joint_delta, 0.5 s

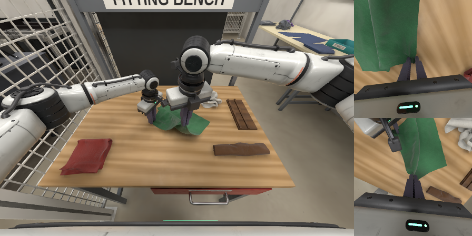R joints 93 20 -87 100 88 -91 59, 445 -31 1013, 10 3 -99, 35 -94 0, 2. L joints 80 18 -93 67 76 -84 -69, 571 138 875, 7 12 -99, -87 50 0, 16. Torso joints 408. Base. Head 0 49. Camera 148 0 1374, 66 0 -75, 0 -100 0

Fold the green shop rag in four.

R500500500499500500500501 L498501499502499502502486 B500500500 E500500
